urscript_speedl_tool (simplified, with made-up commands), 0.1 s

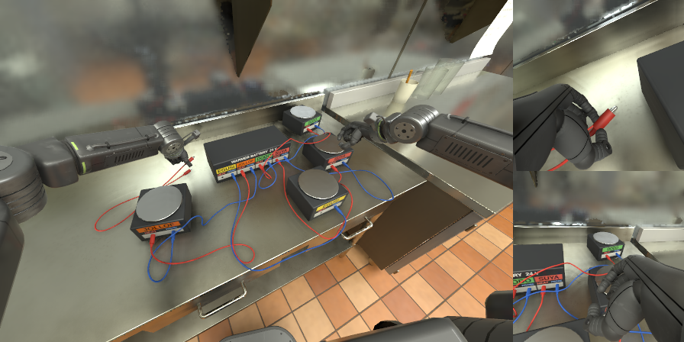R 262 356 479, -53 84 11, 17 -2 99, 9, tips 14 24 91, 15 55 92, 5 37 63, -8 34 55, -18 33 49. L -252 469 502, 26 96 5, 66 -14 -74, 2, tips 14 -29 90, 15 -50 91, 6 -38 53, -8 -36 47, -18 -35 43. Base. Head -10 45. Camera 566, 0 71 71, 100 0 0

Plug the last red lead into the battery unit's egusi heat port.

right: speedl(in_tool([0.014, -0.003, 0.004, 0.00, 0.00, 0.00]), a=5)
right: rq_move(227)
right: set_thumb([0.000, 0.000, 0.000])
right: set_index([0.000, 0.000, 0.000])
right: set_middle([0.000, 0.000, 0.000])
right: set_ring([0.000, 0.000, 0.000])
right: set_little([0.000, 0.000, 0.000])
left: speedl(in_tool([-0.010, -0.008, -0.001, 0.00, 0.00, 0.00]), a=5)
left: rq_move(255)
left: set_thumb([0.000, 0.000, 0.000])
left: set_index([0.000, 0.000, 0.000])
left: set_middle([0.000, 0.000, 0.000])
left: set_ring([0.000, 0.000, 0.000])
left: set_little([0.000, 0.000, 0.000])
set_base([-0.005, -0.048, 0.06])
set_head([0.00, 0.00])
